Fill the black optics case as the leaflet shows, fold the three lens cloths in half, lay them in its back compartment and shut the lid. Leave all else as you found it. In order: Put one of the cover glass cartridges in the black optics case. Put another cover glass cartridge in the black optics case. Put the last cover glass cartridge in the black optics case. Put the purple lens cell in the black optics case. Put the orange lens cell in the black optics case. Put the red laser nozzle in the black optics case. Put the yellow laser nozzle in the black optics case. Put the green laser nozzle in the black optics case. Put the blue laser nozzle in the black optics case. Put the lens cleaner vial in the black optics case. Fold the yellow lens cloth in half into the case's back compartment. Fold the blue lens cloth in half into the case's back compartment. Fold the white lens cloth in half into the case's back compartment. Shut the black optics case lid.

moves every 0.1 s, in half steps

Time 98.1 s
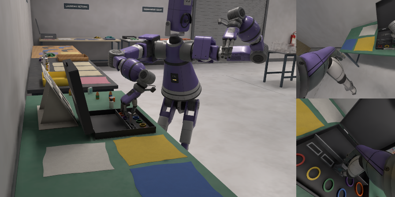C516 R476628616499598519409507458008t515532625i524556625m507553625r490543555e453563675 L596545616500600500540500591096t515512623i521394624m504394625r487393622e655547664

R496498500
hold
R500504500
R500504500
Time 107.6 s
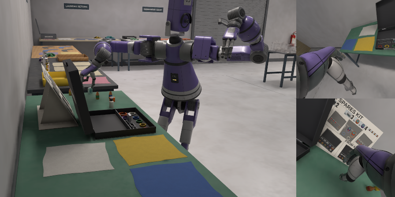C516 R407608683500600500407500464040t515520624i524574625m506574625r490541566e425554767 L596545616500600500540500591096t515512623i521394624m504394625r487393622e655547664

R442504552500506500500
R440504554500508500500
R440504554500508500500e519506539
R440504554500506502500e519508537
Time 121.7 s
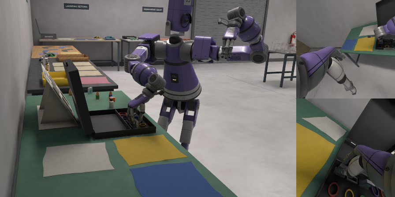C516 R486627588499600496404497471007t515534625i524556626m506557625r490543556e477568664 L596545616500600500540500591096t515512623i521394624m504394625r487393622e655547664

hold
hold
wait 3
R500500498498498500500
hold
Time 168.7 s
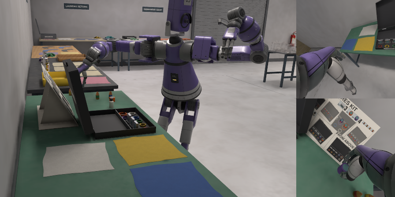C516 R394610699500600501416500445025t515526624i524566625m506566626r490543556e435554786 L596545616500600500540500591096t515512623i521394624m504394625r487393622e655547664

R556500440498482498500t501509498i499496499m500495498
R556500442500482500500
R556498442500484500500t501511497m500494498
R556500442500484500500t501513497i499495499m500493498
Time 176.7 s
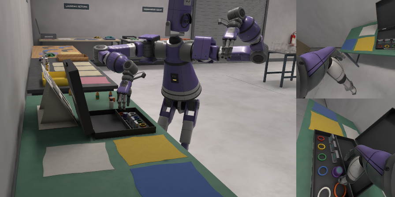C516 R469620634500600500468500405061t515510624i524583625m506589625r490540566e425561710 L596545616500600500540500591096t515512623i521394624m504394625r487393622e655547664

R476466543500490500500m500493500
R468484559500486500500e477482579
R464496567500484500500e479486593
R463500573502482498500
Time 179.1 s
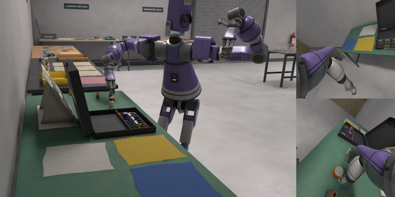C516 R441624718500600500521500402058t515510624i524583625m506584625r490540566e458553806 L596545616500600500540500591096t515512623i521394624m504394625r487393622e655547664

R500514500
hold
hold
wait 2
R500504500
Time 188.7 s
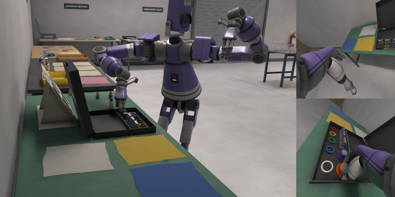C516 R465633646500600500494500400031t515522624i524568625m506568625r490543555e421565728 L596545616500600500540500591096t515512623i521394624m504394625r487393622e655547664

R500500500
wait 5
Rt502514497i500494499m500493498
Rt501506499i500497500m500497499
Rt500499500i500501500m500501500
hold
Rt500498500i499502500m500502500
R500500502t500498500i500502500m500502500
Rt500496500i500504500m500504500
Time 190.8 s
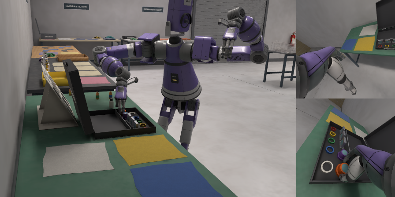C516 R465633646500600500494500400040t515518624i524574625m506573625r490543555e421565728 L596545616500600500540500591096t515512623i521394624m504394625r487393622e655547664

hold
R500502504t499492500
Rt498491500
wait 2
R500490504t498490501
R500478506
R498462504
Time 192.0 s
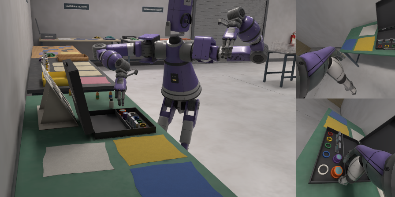C516 R463619648500600500492500400049t514510625i524574625m506574625r490542557e420560732 L596545616500600500540500591096t515512623i521394624m504394625r487393622e655547664

R461472537500510500500t501508500i500501500r500498508
R450486548500512500500i500501500
R446496552500514500500r500500504
R442502554502514500500r500500502
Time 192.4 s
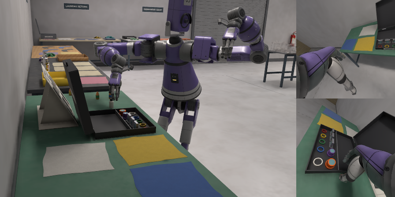C516 R454616657500600499484499401043t515517625i524575625m506575625r490540565e420557747 L596545616500600500540500591096t515512623i521394624m504394625r487393622e655547664

R442502556502514500500
R442500556500516500500
R442498556500516500500
R442500556500514500500
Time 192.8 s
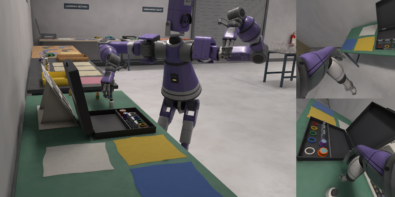C516 R441616669500600500473500404043t515518625i524575625m506575625r490540566e424555764 L596545616500600500540500591096t515512623i521394624m504394625r487393622e655547664

R442500556500514500500
R442500556500516500500e528498563
R442500556502516500500
R442500554500514500500
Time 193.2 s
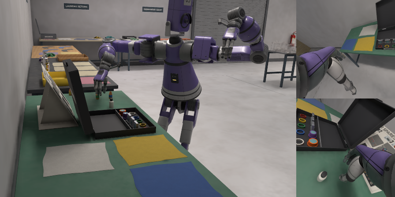C516 R429615681500600500462500407043t515518625i524575625m506575625r490540566e430554778 L596545616500600500540500591096t515512623i521394624m504394625r487393622e655547664

R442502556500514500500
R442500556500516500500
R442498556502516500500
R444500556502516500500e529494537
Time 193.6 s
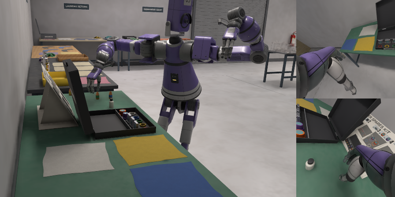C516 R416615693500600500452500412043t515518625i524575625m506575625r490540566e437552788 L596545616500600500540500591096t515512623i521394624m504394625r487393622e655547664

R446502556500516500500e529498533
R446502558500518500500e529500531
R444502560500520500500
R446500558500520502500
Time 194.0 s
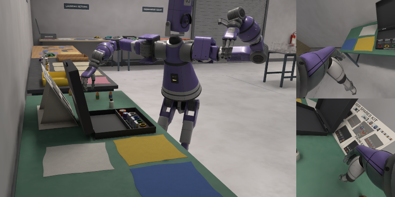C516 R404616706501600500441500419043t515518625i524575625m506575625r490540566e443551795 L596545616500600500540500591096t515512623i521394624m504394625r487393622e655547664

R446500558500518502500
R444502560502518500500
R446502558500520500500e517500515
R444502560500520500500e514504513
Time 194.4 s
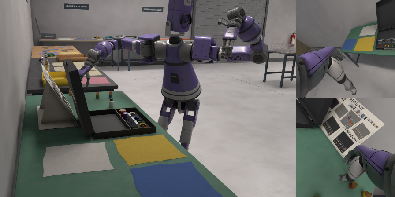C516 R393616718500600500430500428043t515518625i524575625m506575625r490540566e447550798 L596545616500600500540500591096t515512623i521394624m504394625r487393622e655547664

R444502560500520500500e512502512
R446502560502520500500e508500506
R448504556502518502500
R460512545500514502500
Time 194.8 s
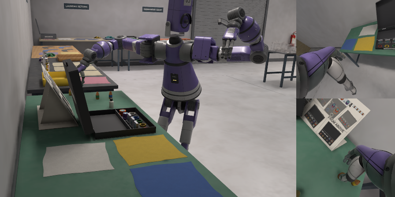C516 R381617731500600500421500439043t515518625i524575625m506575625r490540566e449550799 L596545616500600500541500591096t515512623i521394624m504394625r487393622e655547664

R475520527500508500500
R487526514500504500500
R496526504
R500516500
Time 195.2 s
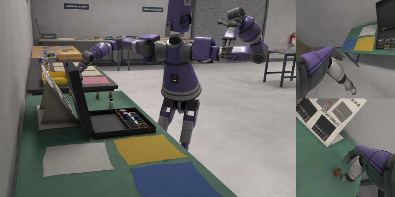C516 R378622735500600500419500442043t515518625i524575625m506575625r490540566e448551799 L596545616500600500540500591096t515512623i521394624m504394625r487393622e655547664

hold
hold
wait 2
R500504498
R500508498
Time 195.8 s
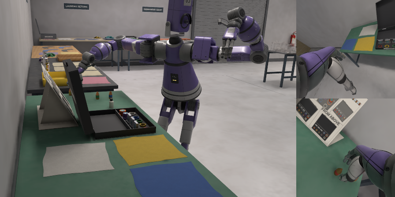C516 R378622735500600500419500442043t515518625i524575625m506575625r490540566e448551799 L596545616500600500540500591096t515512623i521394624m504394625r487393622e655547664

R500514498
R500518498500502500500
R500522498
R500524498
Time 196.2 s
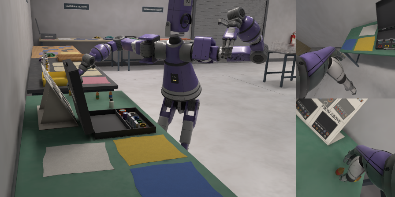C516 R378626734500600500418500442043t515518625i524575625m506575625r490540566e447551798 L596545616500600500540500591096t515512623i521394624m504394625r487393622e655547664

R500526498
R500526498e494512496
R500522500
R500518500
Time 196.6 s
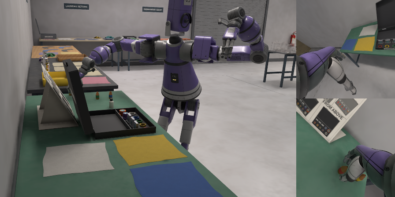C516 R378631734500600500418500442043t515518625i524575625m506575625r490540566e445553797 L596545616500600500540500591096t515512623i521394624m504394625r487393622e655547664

R500516500
R500510500
R500504500
R500502500
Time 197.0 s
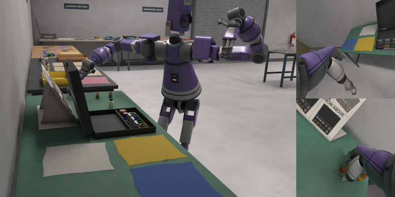C516 R378634734500600500418500442043t515518625i524575625m506575625r490540566e445553796 L596545616500600500540500591096t515512623i521394624m504394625r487393622e655547664

hold
hold
Rt500504500i500498500m500497500
Rt500506500i500496500m500495500
Ri500496500m500495500
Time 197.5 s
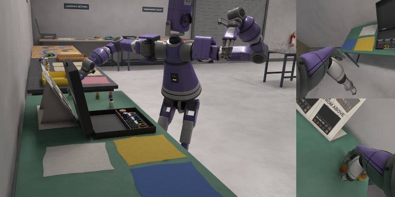C516 R378634734500600500418500442036t515522625i524573625m506572625r490540566e445553796 L596545616500600500540500591096t515512623i521394624m504394625r487393622e655547664

Rt500506500i500496500m500495500
Rt500505500i500496500m500495500
Rt500506500i500496500m500495500
Rt500506499i500496500m500495500
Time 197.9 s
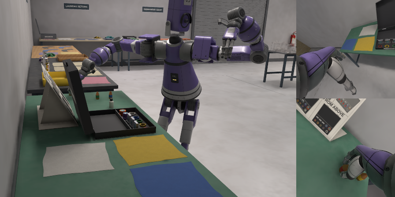C516 R378634734500600500418500442024t515528625i524568625m506566625r490540566e445553796 L596545616500600500540500591096t515512623i521394624m504394625r487393622e655547664

Rt500506499i500496500m500495500
Rt500500499i500496500m500495500
Rt500499500i500496500m500499500
Ri500496500
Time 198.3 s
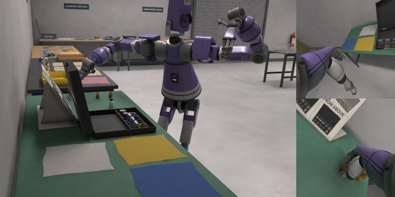C516 R378634734500600500418500442020t515528624i524563625m506563626r490540566e445553796 L596545616500600500540500591096t515512623i521394624m504394625r487393622e655547664

Ri500496500
Ri500495500
Rt500506499i499499500m500497499
Rt501510498i499498499m500495498r500500497
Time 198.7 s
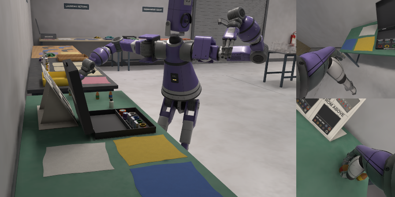C516 R378634734500600500418500442019t515528625i524561626m506563626r490540566e445553796 L596545616500600500540500591096t515512623i521394624m504394625r487393622e655547664

Rt501508498i499499499
Rt501508498i500497499r500500497
Rt501509497i499496498m500495498r500500497
Ri499495498
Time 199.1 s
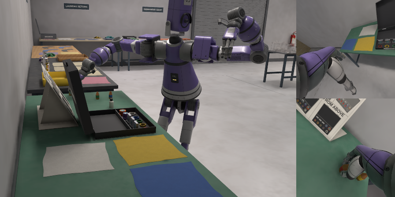C516 R378634734500600500418500442017t515530624i524562625m506562625r490540562e445553796 L596545616500600500540500591096t515512623i521394624m504394625r487393622e655547664

Rr500500497
Rr500501497
Rt500509498
Rr500501497
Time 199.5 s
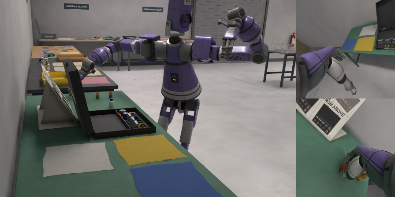C516 R378634734500600500418500442017t515530624i523562625m506562625r490541558e445553796 L596545616500600500540500591096t515512623i521394624m504394625r487393622e655547664

hold
hold
Rr500501499
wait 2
R500488500
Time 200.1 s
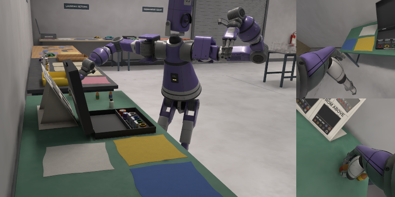C516 R378634734500600500418500442017t515530624i523562625m506562625r490542556e445553796 L596545616500600500540500591096t515512623i521394624m504394625r487393622e655547664

R500474500
R500460500
R502448500
R506440496500498500500e516492513
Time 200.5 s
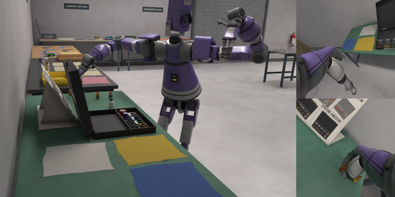C516 R378624734500600500418500442017t515530624i523562625m506562625r490543556e447551798 L596545616500600500540500591096t515512623i521394624m504394625r487393622e655547664

R512438490500496500500e514494511
R523450477500492500500e510494508
R535468467500486500500e506492504
R546484454500482500500e502496502
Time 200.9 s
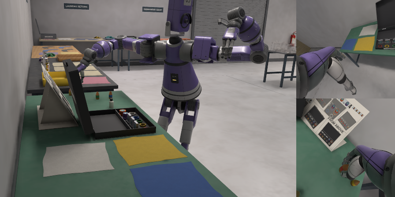C516 R384615728500600500423500436017t515530624i523562625m506562625r490543556e449550800 L596545616500600500540500591096t515512623i521394624m504394625r487393622e655547664

R556492446500480500500e498500498
R558496444500480500500e494500494
R560498446500480498500e490500490
R560496444500478498500r500501500e488502490
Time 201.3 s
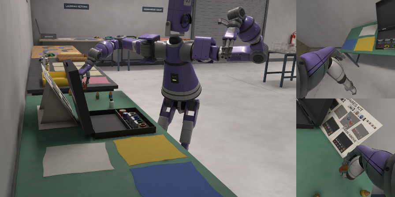C516 R396614716500600500433500425017t515530624i523562625m506562625r490543556e448550799 L596545616500600500540500591096t515512623i521394624m504394625r487393622e655547664

R560498442500478500500e484502487
R560498444500478500500i500496499e481504483
R560496444500478500500e479502481
R558496444500480500500e477502481
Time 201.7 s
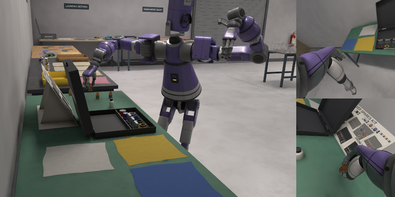C516 R409614704499600500446500416017t515530624i524562625m506562625r490543556e444550796 L596545616500600500540500591096t515512623i521394624m504394625r487393622e655547664

R558498444500480498500e473506475
R560498444500478498500e471508469
R560498444500478500500e469506465
R560498446500482500500e469508465
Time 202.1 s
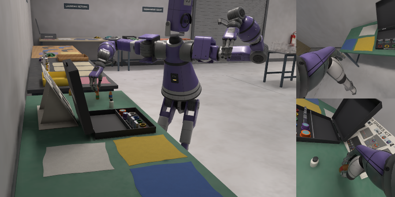C516 R422613692499600501460500408017t515530624i524562625m506562625r490543556e438551789 L596545616500600500540500591096t515512623i521394624m504394625r487393622e655547664

R560496442498484498500
R558498442500486498500
R558500444500490500500
R558502444500494500500
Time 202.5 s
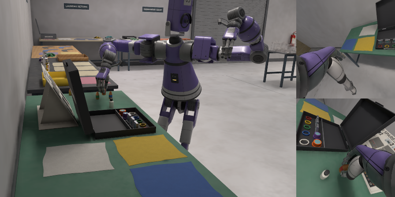C516 R434613680500600501468500405017t515530624i524562625m506562625r490543556e430553778 L596545616500600500540500591096t515512623i521394624m504394625r487393622e655547664

R558500442498494500500
R558500442t500510498i499495499m500494498
R558502442500496500500t500509498i499496499m500495498
R560502442500496500500
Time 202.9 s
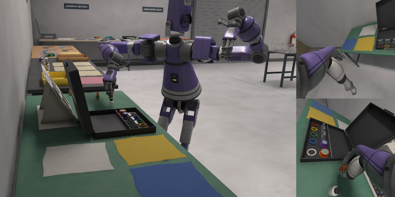C516 R447613668500600500471500404017t515530624i524561625m507562625r490543556e423555762 L596545616500600500540500591096t515512623i521394624m504394625r487393622e655547664

R558500442500496500500
R558500442500496500500
R558502442500494500500e490504402
R560502442t501509498
